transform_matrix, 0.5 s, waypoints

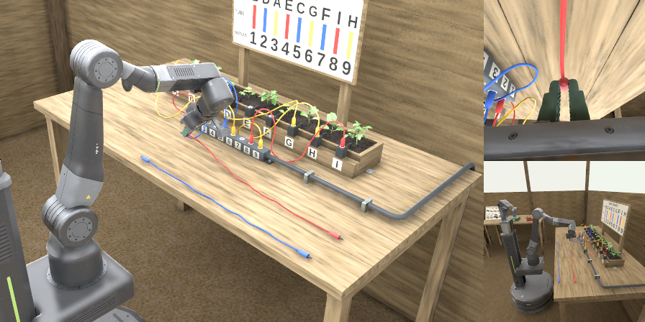R 518 46 60, 1 64 -77, -99 -9 -9, 10. Base. Camera -504 -1163 866, 63 59 -50, 70 -71 4
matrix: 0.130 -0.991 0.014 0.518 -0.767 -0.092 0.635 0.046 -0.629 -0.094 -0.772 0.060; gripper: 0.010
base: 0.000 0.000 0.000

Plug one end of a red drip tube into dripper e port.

matrix: 0.573 -0.808 0.135 0.582 -0.790 -0.502 0.351 0.033 -0.216 -0.309 -0.926 0.154; gripper: 0.000
